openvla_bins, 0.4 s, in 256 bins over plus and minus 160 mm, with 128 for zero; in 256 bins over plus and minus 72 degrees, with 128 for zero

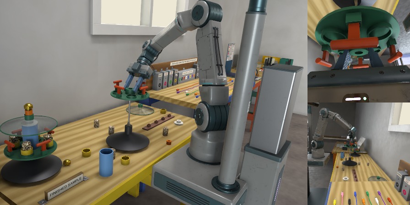R -105 -65 1189, -41 86 -29, 83 22 -52, 43. Base. Camera 570, 7 -95 -29

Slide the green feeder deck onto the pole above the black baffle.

123 182 145 128 128 128 76 128 128 128
